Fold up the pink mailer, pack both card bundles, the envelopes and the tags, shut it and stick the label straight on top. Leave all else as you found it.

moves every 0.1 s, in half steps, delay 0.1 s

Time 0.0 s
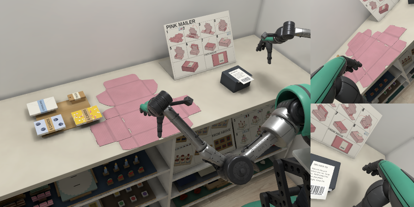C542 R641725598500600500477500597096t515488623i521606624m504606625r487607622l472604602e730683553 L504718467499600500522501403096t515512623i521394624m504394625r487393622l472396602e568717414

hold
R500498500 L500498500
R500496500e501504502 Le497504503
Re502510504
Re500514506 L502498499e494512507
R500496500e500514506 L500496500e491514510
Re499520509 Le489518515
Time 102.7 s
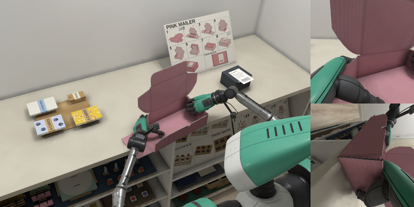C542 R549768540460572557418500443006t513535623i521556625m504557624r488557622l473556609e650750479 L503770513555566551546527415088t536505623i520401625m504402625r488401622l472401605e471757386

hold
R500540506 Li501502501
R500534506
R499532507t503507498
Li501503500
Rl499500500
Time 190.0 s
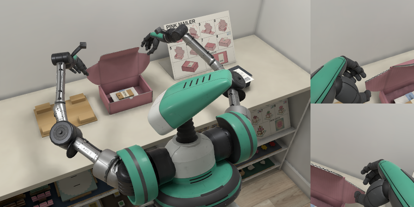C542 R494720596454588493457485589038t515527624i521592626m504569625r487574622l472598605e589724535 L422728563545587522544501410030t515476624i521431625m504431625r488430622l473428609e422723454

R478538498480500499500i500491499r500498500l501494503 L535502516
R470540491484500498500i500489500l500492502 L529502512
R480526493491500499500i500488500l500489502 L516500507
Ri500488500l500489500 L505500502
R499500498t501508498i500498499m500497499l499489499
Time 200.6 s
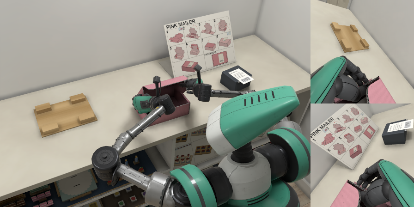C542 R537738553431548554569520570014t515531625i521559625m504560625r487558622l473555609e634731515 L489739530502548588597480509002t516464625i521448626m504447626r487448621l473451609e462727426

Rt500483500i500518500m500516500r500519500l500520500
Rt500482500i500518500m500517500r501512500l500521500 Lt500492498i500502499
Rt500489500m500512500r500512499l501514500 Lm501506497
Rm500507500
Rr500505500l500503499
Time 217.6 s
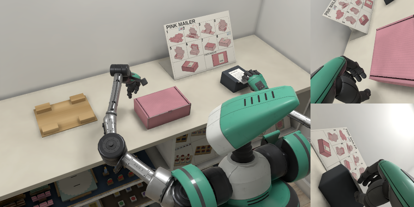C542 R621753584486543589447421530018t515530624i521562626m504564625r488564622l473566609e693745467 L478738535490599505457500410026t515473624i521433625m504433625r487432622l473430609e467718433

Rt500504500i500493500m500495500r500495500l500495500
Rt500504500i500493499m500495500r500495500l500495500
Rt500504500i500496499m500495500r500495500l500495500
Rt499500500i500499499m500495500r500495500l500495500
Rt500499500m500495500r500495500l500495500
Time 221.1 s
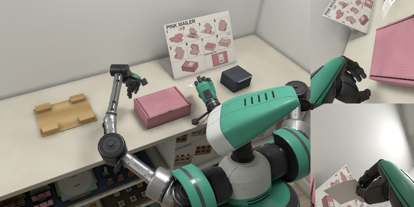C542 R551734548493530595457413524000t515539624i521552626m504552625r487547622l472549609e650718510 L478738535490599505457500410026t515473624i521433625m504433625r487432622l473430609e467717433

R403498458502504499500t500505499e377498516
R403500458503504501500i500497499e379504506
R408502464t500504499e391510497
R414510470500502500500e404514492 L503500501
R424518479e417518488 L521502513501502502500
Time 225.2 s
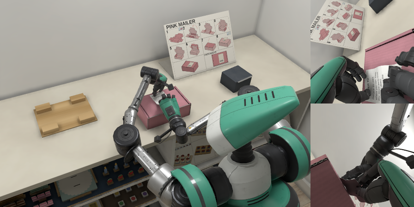C542 R515747531499541591453419536000t515539625i521552626m505550625r487547622l472549609e603725511 L506751553484597516446504416025t515474624i521434625m504433625r487432622l473430609e478722447

R496494502t499500500i500499500r500501500 L500518500
R494492502t499499500i500501500m500503501r500502500l500502500
R495492504t500498500i500502500m500503501r500503500l500503500 Li501499501
R493492505t500498499i500505500m500503500r500503500l500504500
R494492502t501495499i500504498m500506500r500507500l500506500 Lt502501501
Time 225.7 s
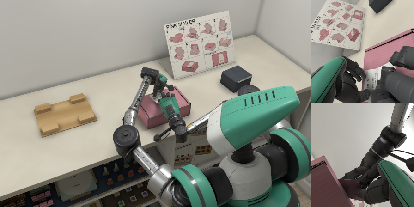C542 R514745531499541591453419535001t515536625i521551626m505553625r487549622l472550609e603725511 L507751553484597516446505416025t514473624i521433625m504433625r487432622l473430609e478722447

R500494496t501489499i500514499m500511500r500514500l500513500 L498518501498500501500i501498501
R505496485t501488499i500514500m500512500l499515500 Lt503500500
R513498469t499491499i500512501r500508499l500511500e500492500 Li501497501
R520498455498498501500t497495499i500505500r500506500l501507500e500492500
R527500455495496504500t497500500l501503500e507498501
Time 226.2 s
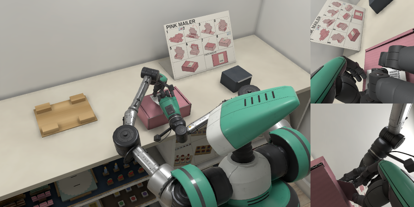C542 R515744529499540591453419535029t517522624i521566626m505566625r487563621l472567609e603724511 L507751553484597516446505416026t516474624i521434626m504433625r487432622l473430609e478722447

R528506467489496509500t499505501e517506506 Li500497500
R528512480479492513500
R530518488473488518500
R530518494472486520500t500502500 Lt501500501
R530518494470484521500
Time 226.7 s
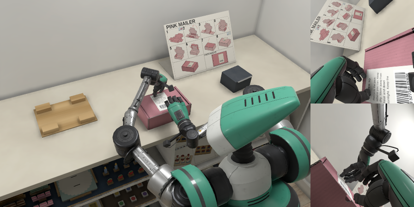C542 R522746520488552585459420543027t515525625i521567625m505567625r487567622l473569609e610727513 L507751552484597516446505416026t515473624i521432625m504433625r487432622l473430609e478722447

R530518494470484521500 Lt500496500i500502500m500501500
R529520497470486521500e569518504 Lt500494499i500503500m500502500
R526526500471488518500e567516501 Lt500495499m500501500
R523530504472488516500e564518498 Lt500497499
R513538510473490507500e550518497 L498516496i500501500m500499500
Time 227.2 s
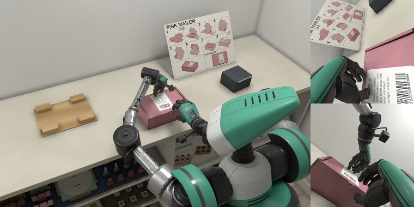C542 R529752518466568566466426559026t515526625i521567625m505567625r487567622l473570609e628733515 L507751553484597516446505416021t515470624i521434625m504434625r487432622l473430609e478722447

R502542516477494501500e533514495 L502516488t500502500
R495530519487498499500e516508496 L508516477i501500500
R495514513 L516518465t500503501i501500500
R496508510499500498500m499502501 L520516459
Rm499502502 L519516462
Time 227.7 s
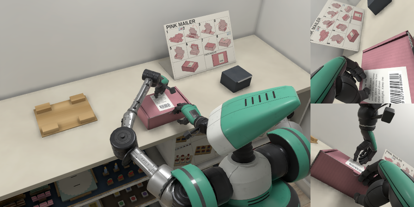C542 R530760520461575553466435568025t515526625i521567625m505565624r487567622l473570609e636736514 L509751549484597517446506416022t514470623i521433625m504433625r487432622l473430609e475722444

Rm499503502 L517516463
Rm500504502 L519516462e479496476
R499510507 L519516462
Rm500505502 L517516463
L517516467
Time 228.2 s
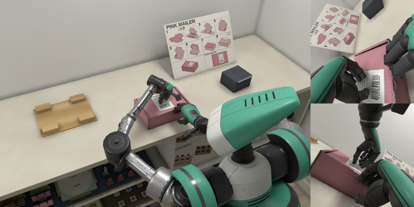C542 R530760520461575553466435567025t515526625i521567625m504566625r487567622l473570609e635736514 L514751539484597517446506416023t513471624i521433625m504433625r487432622l473430609e470721438

R501506508 L513512473
R516490507m500505502 L501492482
R531470507497500497500 L487470488
R544448512493500494500m499503501e548462491 L465450484498492496500t501502500
R551434520489502489500m500499499 L447446472498482490500m500499500
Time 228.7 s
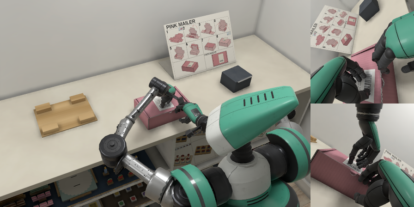C542 R533757521461576552465436568028t515526625i521567625m504570627r487567622l473570609e639735514 L515749533484597516446505416024t514472624i521433625m504433625r487432622l473430609e467721435

R555426534484504483500m500497499 L426454461497474486500
R556424546481506480500 L411466456496472484500e469494439
R555422555478506479500 L404468455498470484500e469492430
R552426554479506480500 L404468455498468484500
R535450533487504488500 L405466452496468484500
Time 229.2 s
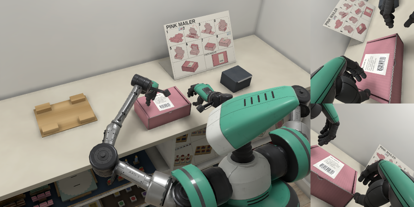C542 R548739531475588541459452578026t515526625i521568625m504568626r487568622l473570609e653723510 L496738523493599511467508406026t515473624i521433625m504432625r487432622l473430609e460718421

R514482514495502493500 L410472455496472484500
R502498504 L443482471498482490500
R500500500 L479494491
hold
hold
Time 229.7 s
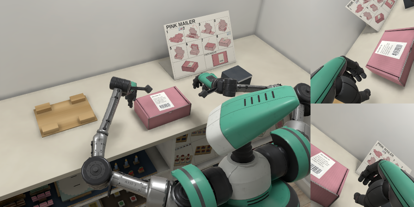C542 R553732535482591536458459581026t515526625i521568625m504568626r487568622l473570609e655719509 L478732514501600509487509401026t515473624i521433625m504432625r487432622l473430609e456719410

L502500499
hold
R497502499 L499502498
hold
R500502500
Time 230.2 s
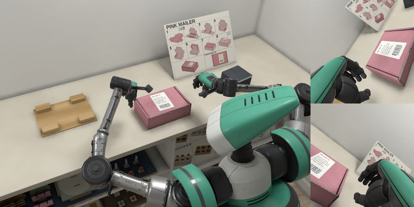C542 R553732535482591537458459581026t515526625i521568625m504568626r487568622l473570609e655719509 L478732514501600509487509401026t515473624i521433625m504432625r487432622l473430609e457719410

hold
hold
hold
hold
hold
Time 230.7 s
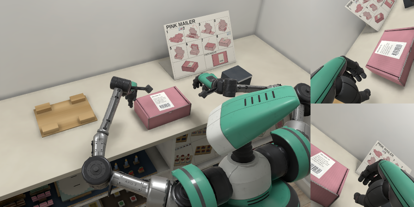C542 R553733535482591537458459581026t515526625i521568625m504568626r487568622l473570609e655719509 L478732514501600509487509401026t515473624i521433625m504432625r487432622l473430609e457719410

hold
hold
hold
hold
hold
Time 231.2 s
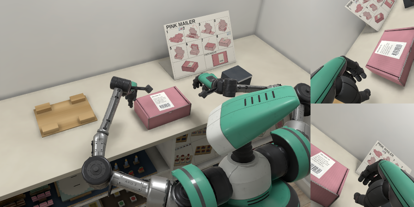C542 R553733535482591536458459581026t515526625i521568625m504568626r487568622l473570609e655719509 L478732514501600509487509401026t515473624i521433625m504432625r487432622l473430609e457719410

done
